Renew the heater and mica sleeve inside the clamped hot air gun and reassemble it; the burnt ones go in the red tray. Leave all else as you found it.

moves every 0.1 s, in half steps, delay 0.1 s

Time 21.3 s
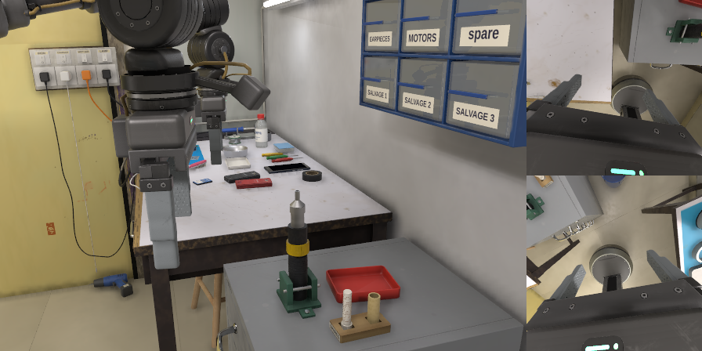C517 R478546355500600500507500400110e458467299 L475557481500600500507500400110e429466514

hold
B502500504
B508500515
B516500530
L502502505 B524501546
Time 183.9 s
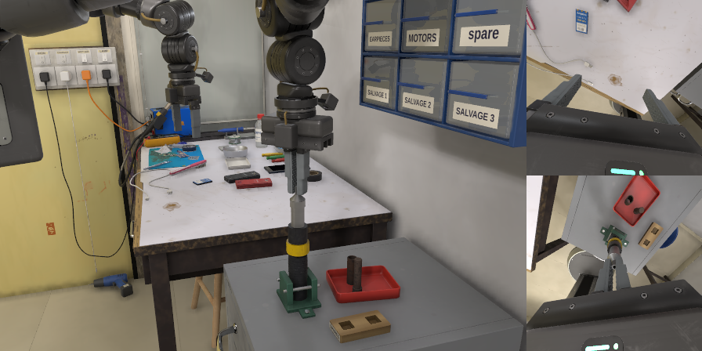C517 R514562431500600500584500446007e524467376 L448557545500600500555500417110e391466551

hold
hold
R500502500
R500504500
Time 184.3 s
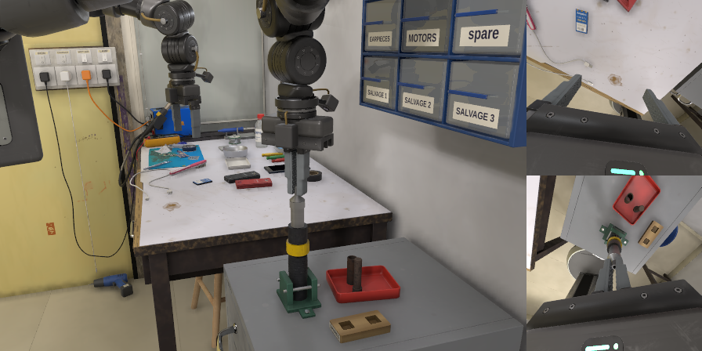C517 R514562431500600500584500446007e524467376 L448557545500600500555500417110e391466551

R500508500
R500510500
R500514500
R500518500
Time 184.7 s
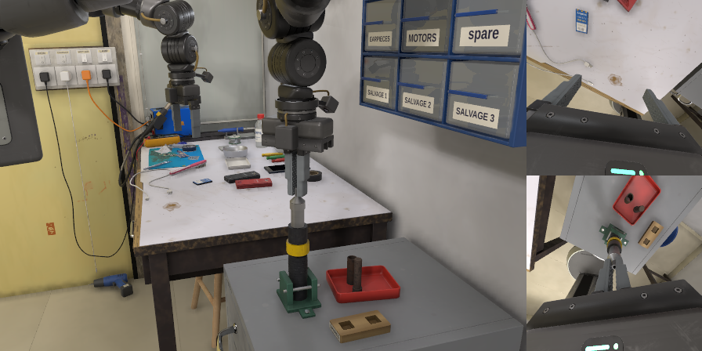C517 R514563431500600500584500446007e524468376 L448557545500600500555500417110e391466551

R500520500
R500524500
R501526498
R501526498
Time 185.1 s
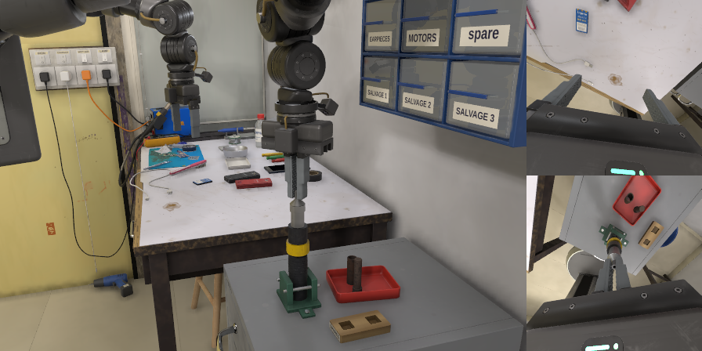C517 R514564431501600500584500446007e524469377 L448557545500600500555500417110e391466551

R499524497
hold
R499524497
hold
hold
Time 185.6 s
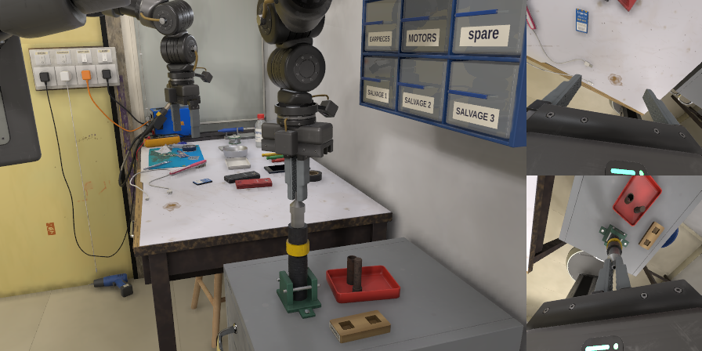C517 R514564431501600501584500446007e524470376 L448557545500600500555500417110e391467551

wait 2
R499518497
R499514497
R499508497
R499504497
R498500499
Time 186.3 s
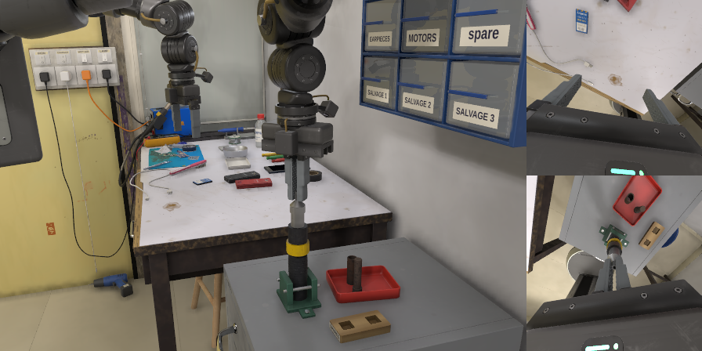C517 R514564431501600501584500446007e524470376 L448557545500600500555500417110e391467551

R498498499
R500496500
Re497488501
hold
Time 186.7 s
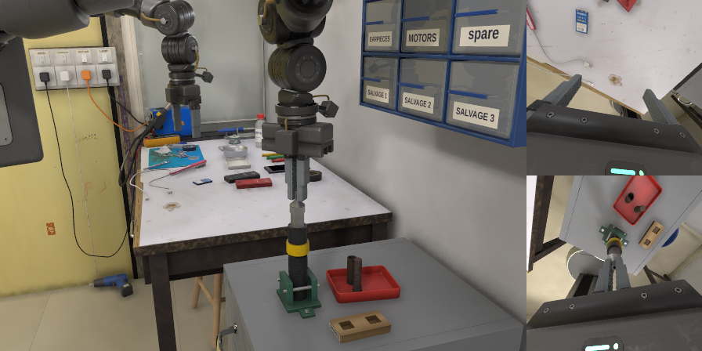C517 R514564431500600500584500446007e524469376 L448557545500600500555500417110e391466551

hold
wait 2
R500500500
hold
hold
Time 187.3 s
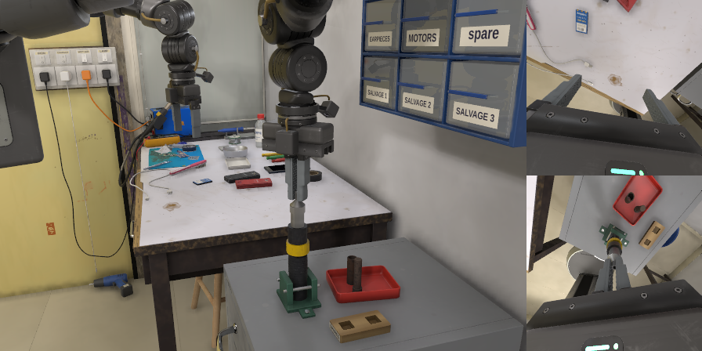C517 R514564431500600500584500446007e524468377 L448557545500600500555500417110e391467551

hold
R498500499500500500517
hold
hold
hold
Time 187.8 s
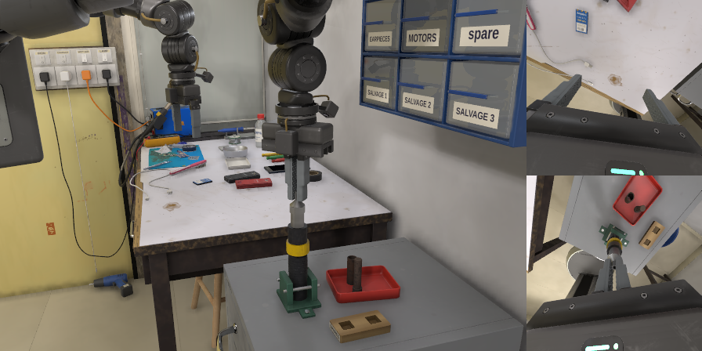C517 R514564431500600500584500446024e524468377 L448557545500600500555500417110e391467551

hold
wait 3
R501492498
R501484498
R500470500
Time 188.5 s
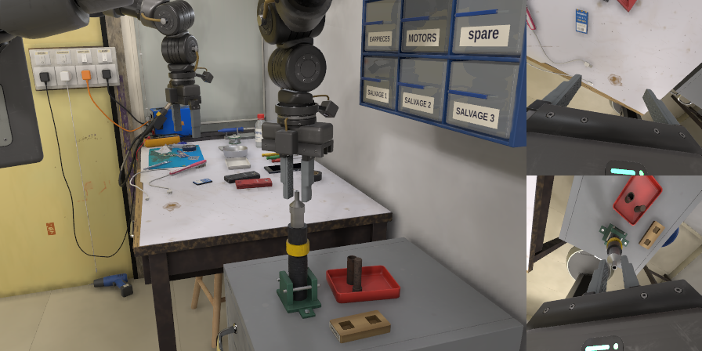C517 R514563431500600500584500446024e524467376 L448557545500600500555500417110e391467551

R498460499
R497452497
R492450493500500500540
R484452485500500500540
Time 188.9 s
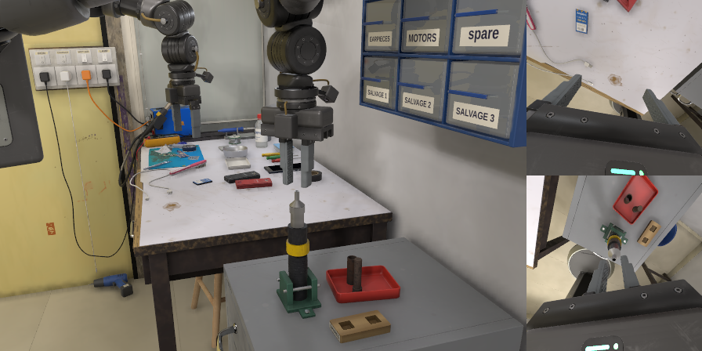C517 R513554430500600500584500446024e523462374 L448557545500600500555500417110e391467551

R477456476500500500540
R466458467500500500540e494464472
R460458461499500502529e491458468
R455456456e485446468
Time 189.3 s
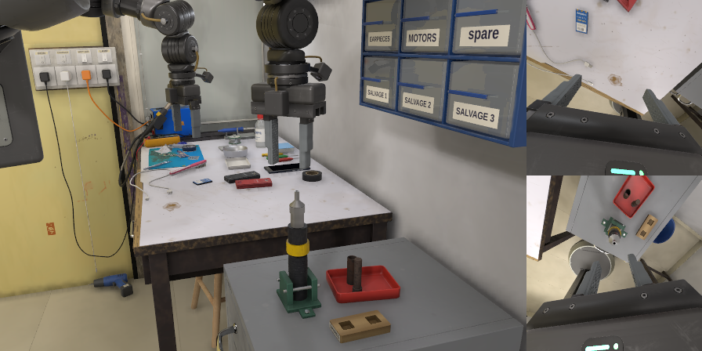C517 R507545424500600501584500446070e522454368 L448557545500600500555500417110e391467551

R455458456e482446469
R461464463e484458474
R470474473e491478479
R481484482
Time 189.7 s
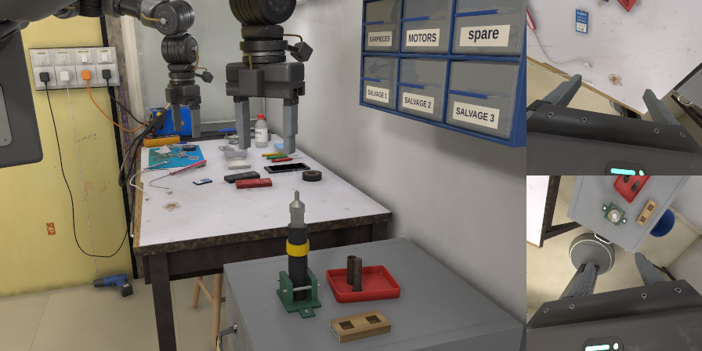C517 R500538417500600501584500446070e519446363 L448557545500600500555500417110e391467551

R489490489
hold
hold
hold
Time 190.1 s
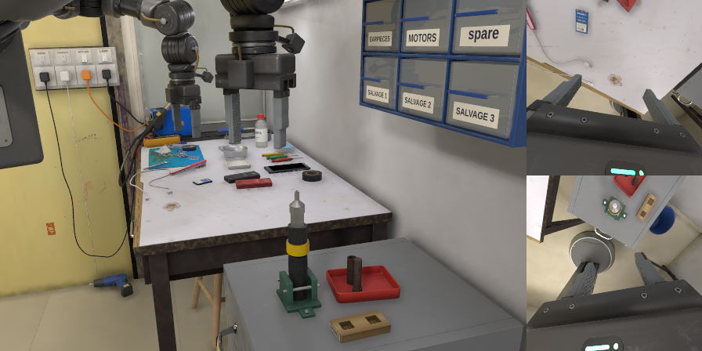C517 R498536415500600500584501446070e519445361 L448557545500600500555500417110e391467551

hold
hold
hold
hold
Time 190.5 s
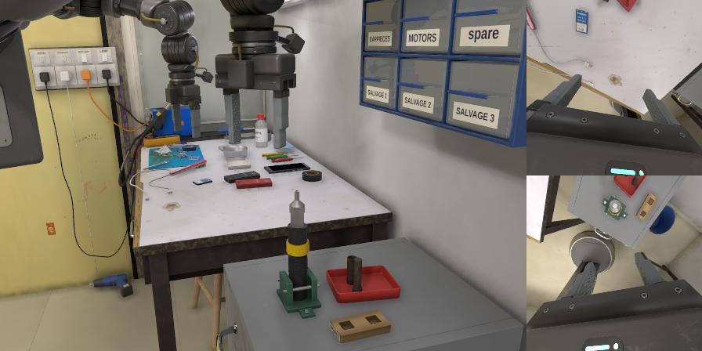C517 R498536415499600500584501446070e519445361 L448557545500600500555500417110e391467551

hold
hold
hold
hold
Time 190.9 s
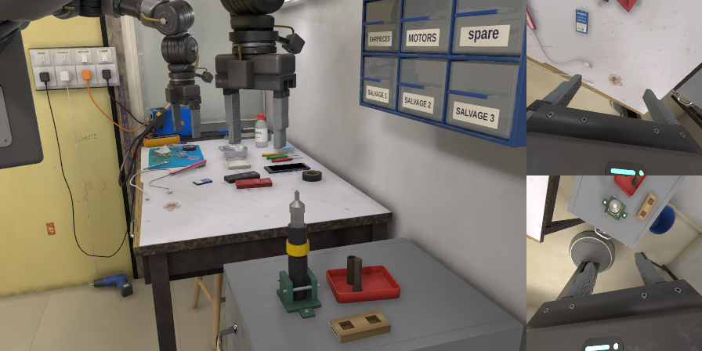C517 R498536415499600500584501446070e519445361 L448557545500600500555500417110e391467551

done
